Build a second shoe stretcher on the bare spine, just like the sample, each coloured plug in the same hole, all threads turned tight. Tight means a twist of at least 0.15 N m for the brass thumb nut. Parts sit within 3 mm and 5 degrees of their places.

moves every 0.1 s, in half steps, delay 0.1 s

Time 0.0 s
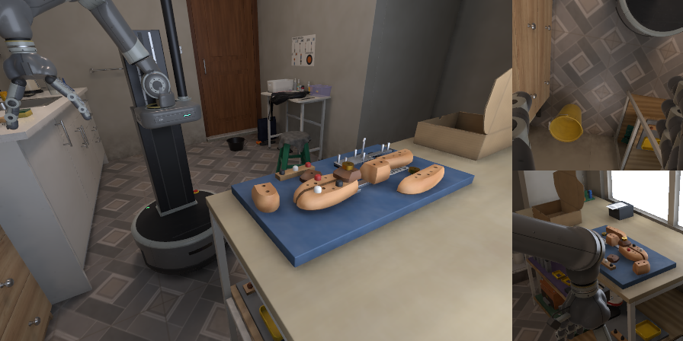C526 R337533432500600500583500556152t500408676i530590678m500590678r470590678e342436527

hold
Ri500503499r500503499
Ri500513494r500513494
Ri500520490r500520490
Ri500528483r500528483
Ri500522485r500522485
Ri500512491r500512491
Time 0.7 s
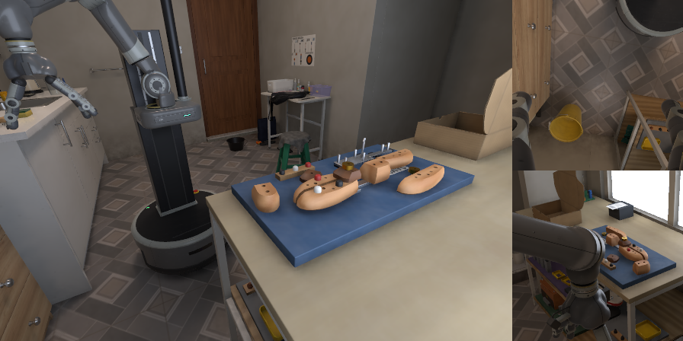C526 R337533432500600500583500556152t500407676i530621661m500590678r470621661e342436527

Ri500506495r500506495
Ri500503497r500503497
hold
Ri500502498r500502498 B502500502
Ri500504496r500504496 B509500507
B518500513
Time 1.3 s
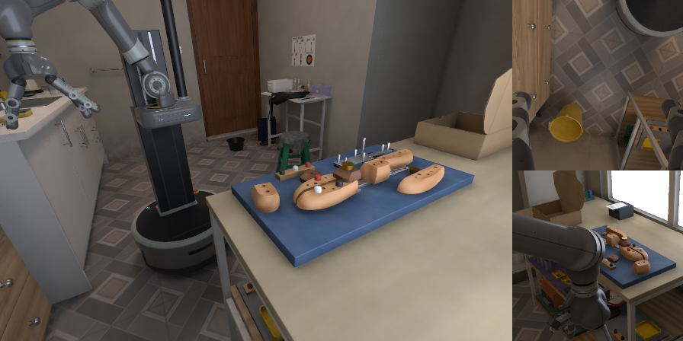C526 R339533431500600500583500556152t500407676i530622660m500590678r470622660e343436526

Ri500504496r500504496 B526500520
Ri500504496r500504496 B534501526
R502500500 B542501532
Ri500503497r500503497 B548502536
B554502541
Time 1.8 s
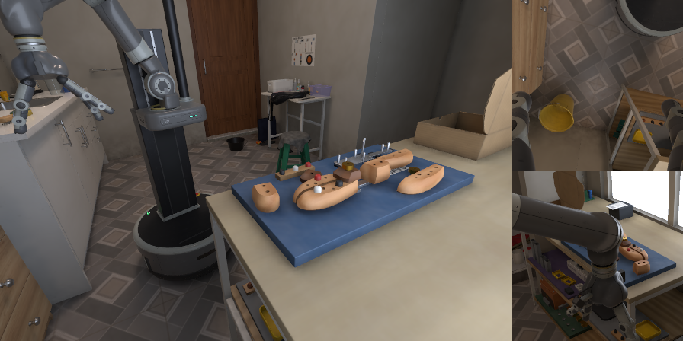C526 R362533415500600500577500564152t500407676i530622659m500590678r470622659e360436507

R502500500 B559502544
B563503547
B566503550
Ri500503497r500503497 B568503550
B568503551
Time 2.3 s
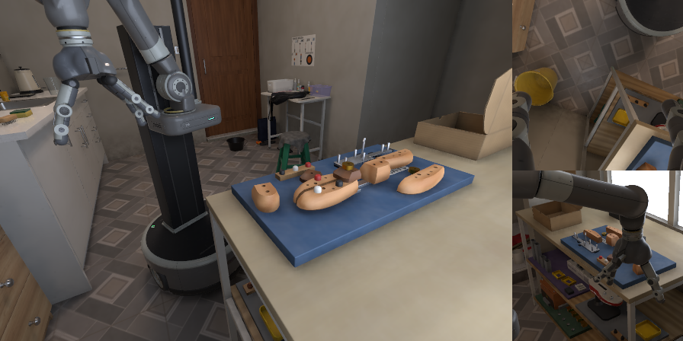C526 R417533388500600500563500578152t500407676i530621660m500590678r470621660e393436479

B568503551
Ri500503497r500503497 B566503549
B563503547
B559503544
Ri500503497r500503497 B554502540
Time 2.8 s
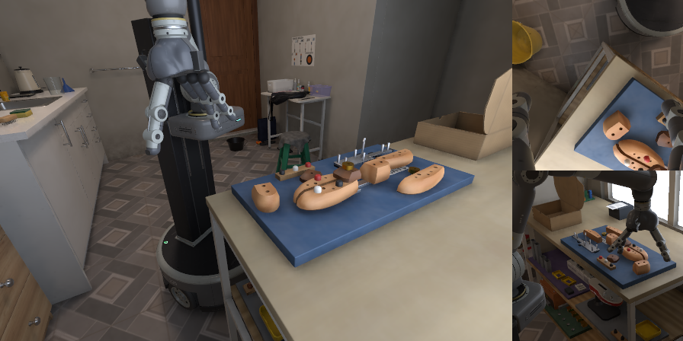C526 R473533373500600500547500588152t500407676i530619662m500590678r470619662e432436458

B548502535
Ri500503497r500503497 B541502531
Ri500507494r500503497 B534501525
Rr500503497 B526501517
R496498500i500508493 B517501513
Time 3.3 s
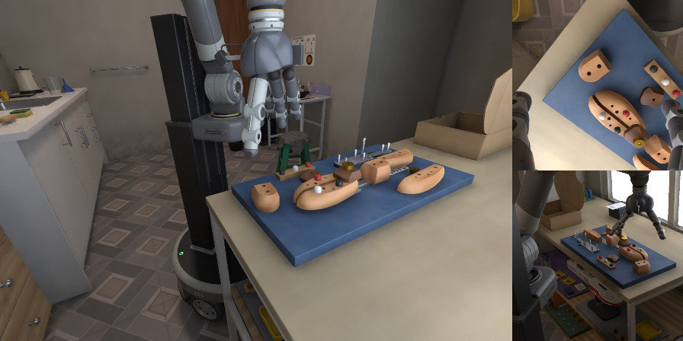C526 R507533369500600500537500593152t500407676i530622660m500590678r470616664e456436449

R496498500i500503497r500505496 B508501507
Rr500506495
hold
Rr500505496
Rr500505496
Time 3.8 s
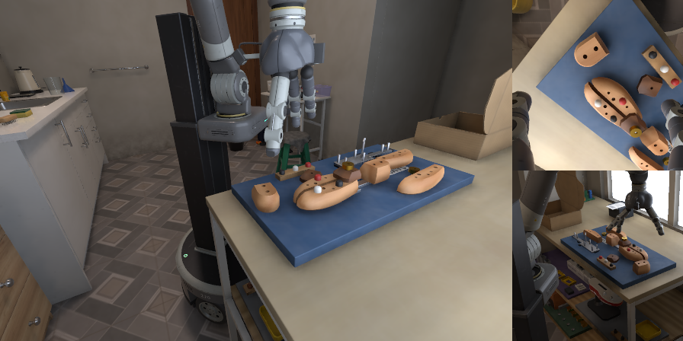C526 R509533368500600500536500593152t500407676i530625657m500590678r470618662e459436449

Rr500505496
Rr500503497
hold
hold
R502502504t500505500m500495500
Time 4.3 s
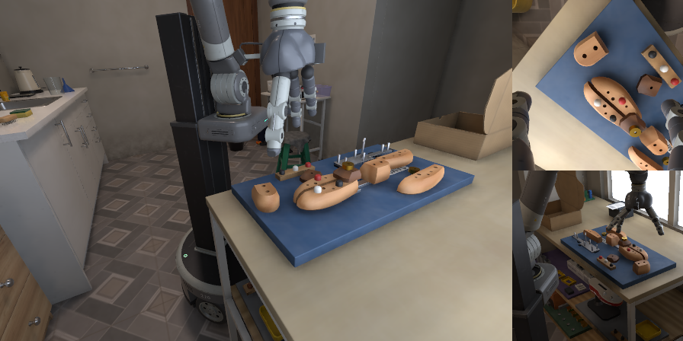C526 R510533369500600500536500593152t500407676i530625657m500590678r470624658e459436449

R506506508502502500500t500512500m500488500
R510514514502504498500t500511500m500489500
R514522520504506498500t500510499m500490499
R518530530504508498500t500508499m500490499
R524538534504510498500t500507500m500489500
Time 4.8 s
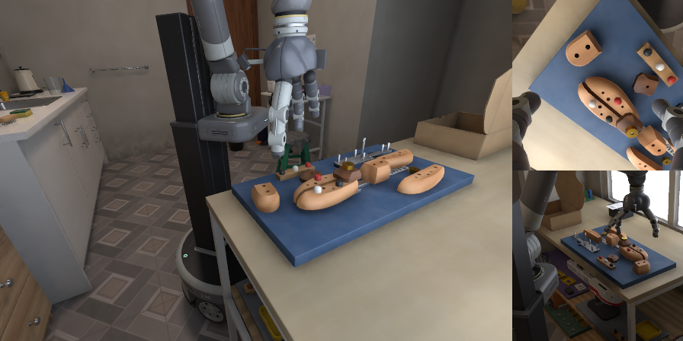C526 R513538373501600503540497592128t500422676i530625657m500574678r470624657e459436449

R526544540506512498500t500507500m500488500
R528550542508512496500t500507500m500488500
R528552544508512494500t500507500m500488500
R528550544506512496500t500508500m500488500
R528550542506512496500t500508499m500488500
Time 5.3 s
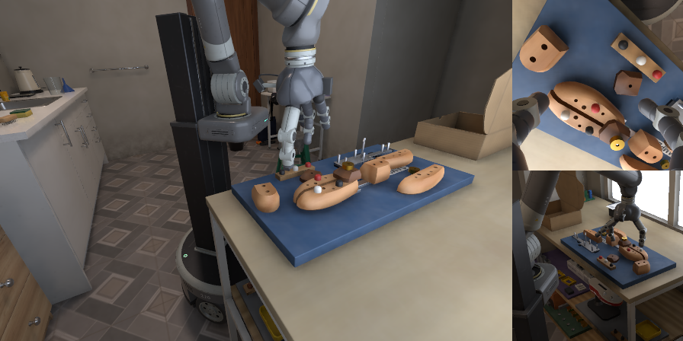C526 R520550384504600508550491586103t500431676i530625657m500557678r470624657e461437446

R528550540506512496500t500509500m500488496
R524544536506510496500t500509500m500488490
R520536530504508496500t500510500m500490488
R514528524502506496500t500510500m500495493
R510524518502504496500t500510499m500497493
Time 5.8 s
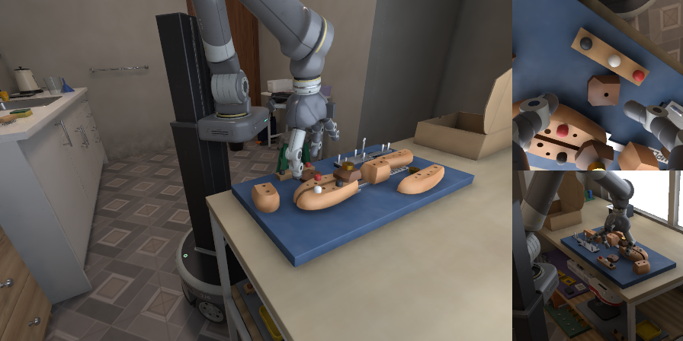C526 R527563395509599512558485580070t500444676i530625657m500538667r470624657e462439443

R508516512502504498500t500511494m500498496
R504510506t500512489
R502504502t500511487
Rt500507497i500498502m500495498r500499501
Rt500498502i500500501m500500499r500501500
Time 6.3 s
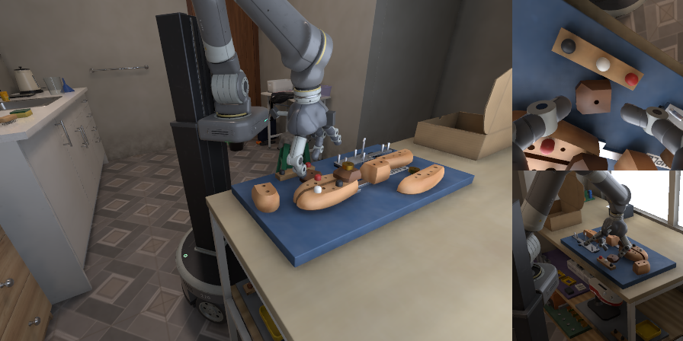C526 R528566396510599513559484579050t500461665i530625657m500535662r470624657e462439441

Rt500500498m500501500
R500500500t500502497m500499500r500499500
R500508500t500500497m500501500r500499500e492506490
R498518500t500500498i500501499m500499500e492510484
R498526500t500499498m500502501r500505496e498510482
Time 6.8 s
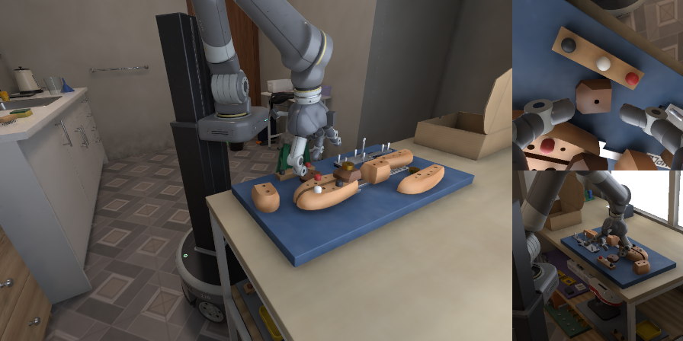C526 R528568396510599513559484579049t500462663i530623658m500535662r470620661e461440439

R500528502t500500498i500502498r500505496e502510482
R500526500t500500498m500501500e502510484
R500520500t500500499
R500510500
R500504500
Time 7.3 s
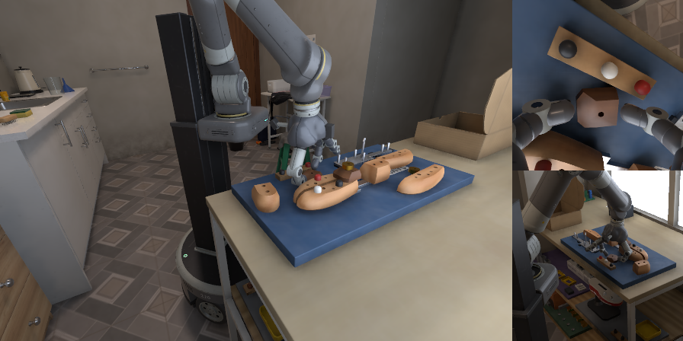C526 R528573396510599513559484579050t500462660i530623659m500536662r470624657e462443436

hold
hold
Rt500504498i500502498m500496498
Rt500511498m500489498
Rt500502499i500501499m500497499
Rt500503497i500499501m500495497r500497503
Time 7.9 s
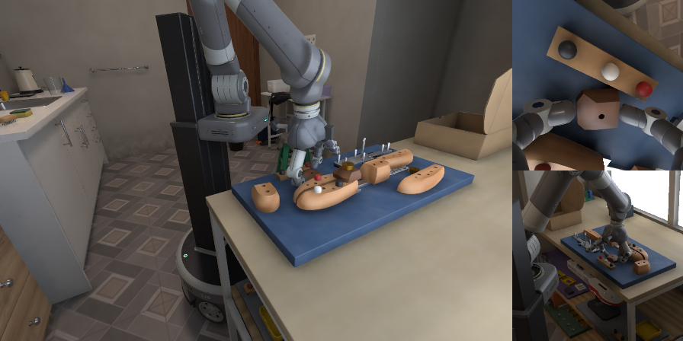C526 R528574396510599513559484579041t500466659i530622659m500531661r470624657e462443436

Rt500504497i500495504m500492496r500492506
Ri500492506m500493496r500492506
Rt500505499i500492506m500494499r500492506
Ri500494504m500496500r500492506
Ri500495504m500495500r500492505
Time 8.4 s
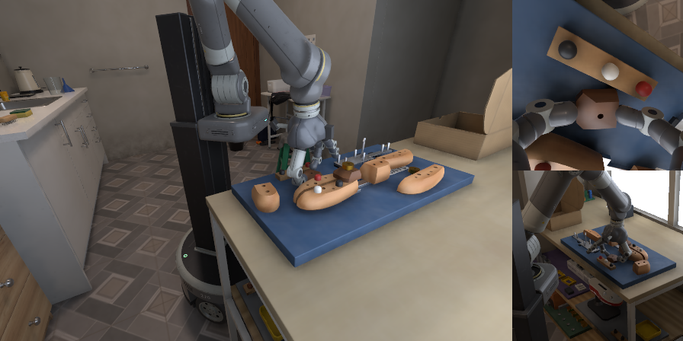C526 R528573396510599513559484579039t500467658i530613667m500530659r470614666e462443436

Ri500495503r500492505
Rr500494504
R500500500i500500499r500496503
R500492500i500498501r500497502
R500480500i500496502m500495499r500499500
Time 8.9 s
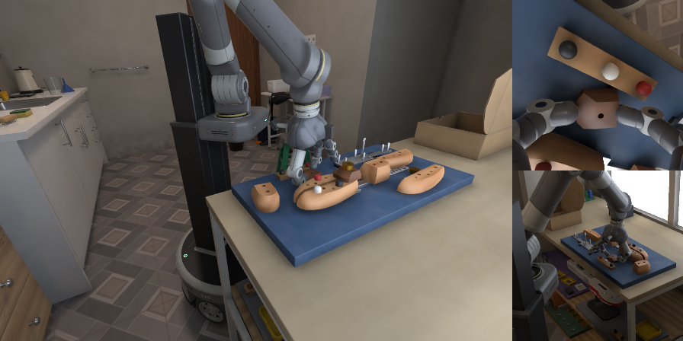C526 R528573396510599513559484579039t500467658i530608669m500530660r470605672e462442436

R502464500i500497502r500501499
R504450498500506500500i500498501m500493497r500501499
R514438490500524500500t500505498i500498501m500492497r500499501
R524432480500542500500t500506498i500496502m500492497r500496502
R534438470502558500500t500505499i500495503m500494499r500494503
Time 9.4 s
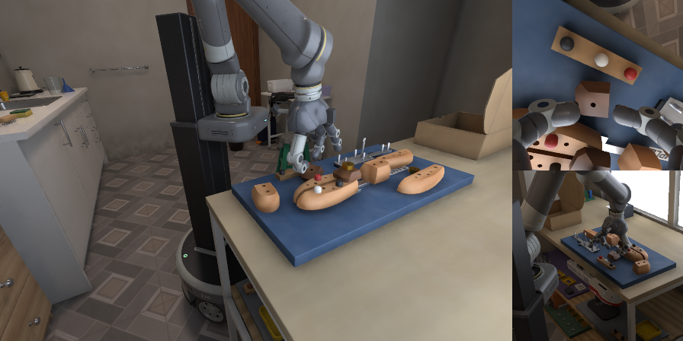C526 R530560395511599511569484571030t500471657i530604672m500524658r470604671e463437446

R538452466502566500500t500501501i500521485m500502502r500521485
R526474476500542500500t500498501i500522485m500501502
R508492494500514500500t500500501i500518487m500503502r500518487
Ri500507494r500507494
R498502500
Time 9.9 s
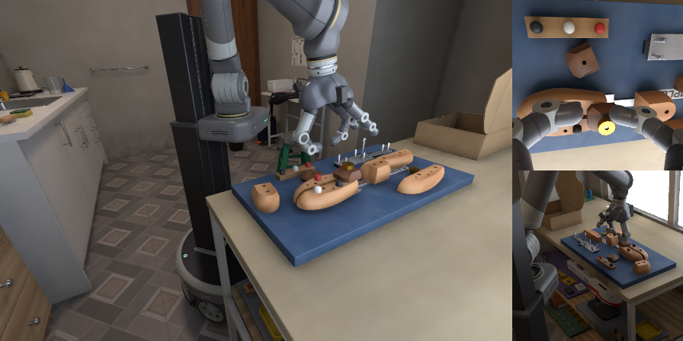C526 R536551389515599507590484540027t500472658i530623658m500524659r470623658e467436448

hold
Rt500495500m500506500 B500500500
R496502504500494500500t500488503m500513503
R492508508500488500500t500489503
R488520512500480498500
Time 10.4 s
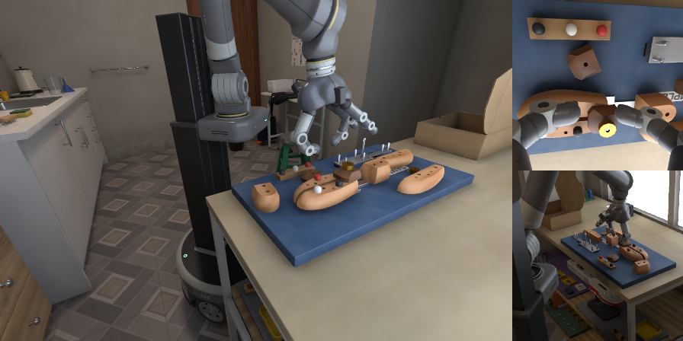C526 R535552390514599508588484545045t500465660i530625657m500534662r470625657e466436448

R484532516500472498500
R480542520500466498500
R480544522502466500500
R482540518502470500500
R486532514500478498500
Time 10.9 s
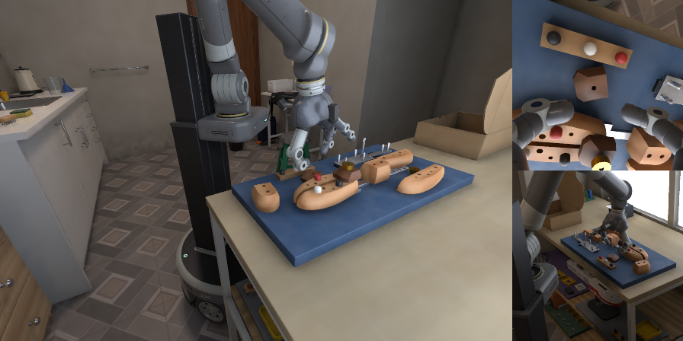C526 R530563395513598513571482568051t500462661i530625657m500536662r470625657e463439443

R490522510500486500500
R496512504500492500500
hold
hold
R500508500
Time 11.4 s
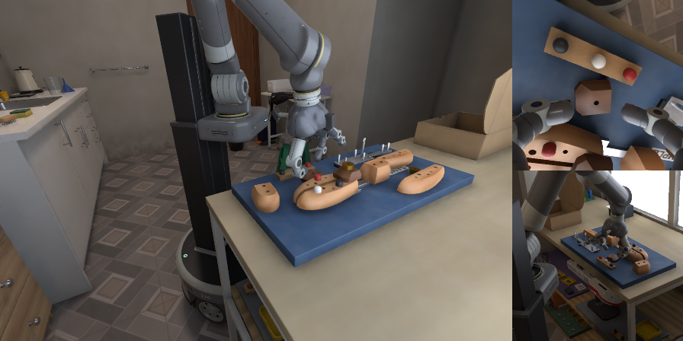C526 R529567396512598514565482573051t500462661i530625657m500536662r470625657e462440441

R500518500
R498526500
R498528500
R500526502
R500522500
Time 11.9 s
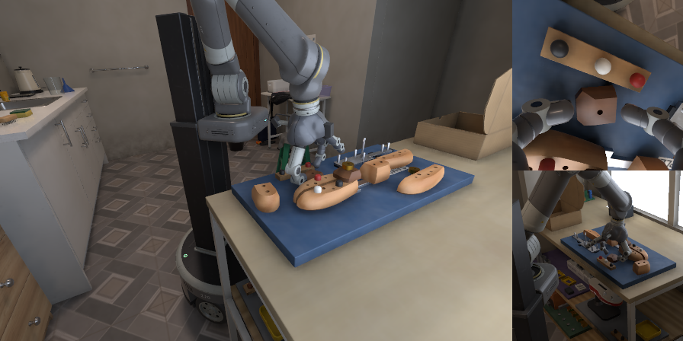C526 R529573396512598514565481573051t500462661i530625657m500536662r470625657e462442436

R500512500
Rt500500499
hold
hold
Rt500508499m500491498
Rt500501501m500498500
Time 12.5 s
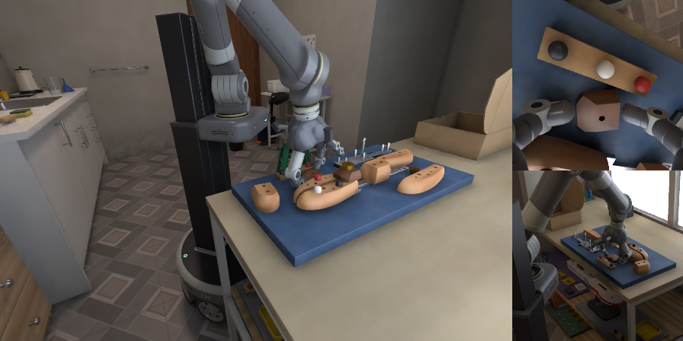C526 R529574396512598514566482573050t500462659i530625657m500536662r470625657e463443436

Rt500502500i500496503m500496499r500496503
Rt500502499i500493506m500495498r500493506
Ri500493506r500493506
Ri500492506r500492506
Rt500505498i500492506m500494497r500492506
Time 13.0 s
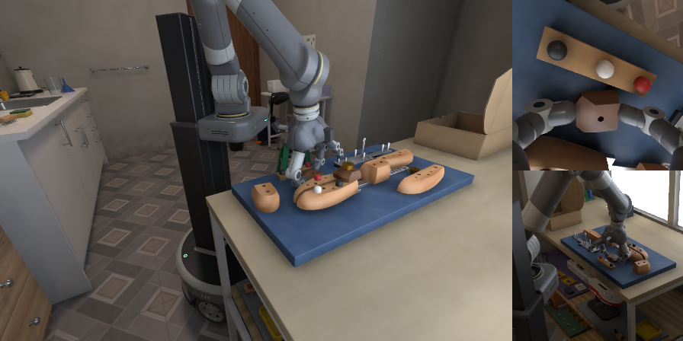C526 R529575396512598514565482573044t500465659i530617663m500532661r470617663e463443436

Ri500492506r500492506
Ri500492505r500492505
R500494500i500492505r500492505
R500486500t500505498i500492505r500492505
R500472500t500507498i500492505m500494499r500492505
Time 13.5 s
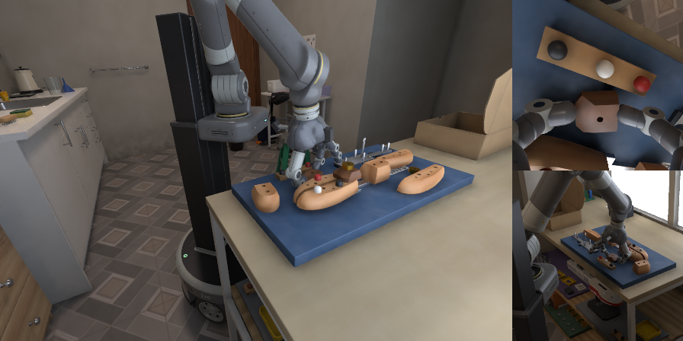C526 R529573396512598514565482573041t500466658i530605671m500530659r470605671e463442437

R500456498500502500500i500492504m500494499r500493504
R506444494500514500500i500495502m500495499r500496502
R518434486500530500500t500504500i500497501m500496499
R522446482500534502500t500498501i500527482m500501501r500526482
R512474488500520502500t500500501i500525484m500499501r500524484
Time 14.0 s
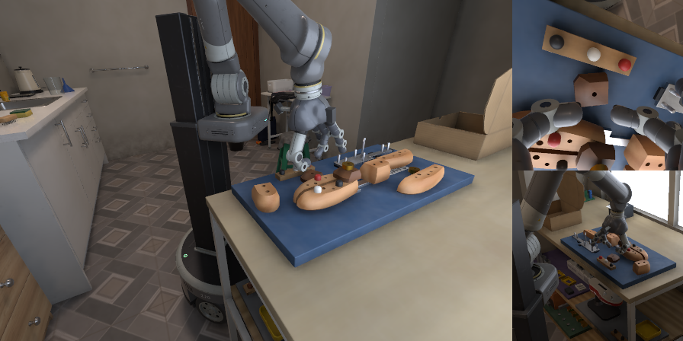C526 R532558394514598510578483560027t500472657i530603672m500523658r470604672e465437446

Rt500499501i500521484m500502502r500521485
Rt500502500i500506495m500498500r500506495
Rt500502500i500504497m500501501r500503497
R500502502t500495500m500507501
R496506504500494500500t500489503m500513503
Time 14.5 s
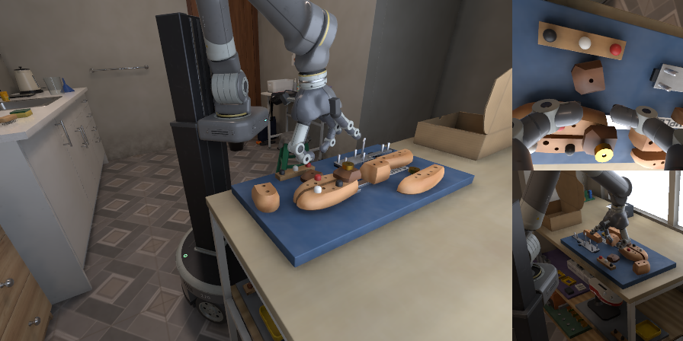C526 R532558393514598510579483558030t500472658i530625657m500525660r470622659e465437446

R490516508500488500500r500504497
R486530512500484498500t500493502
R484538514500484498500r500502498
R488532510500488500500i500502498r500501499
R494520504500494500500
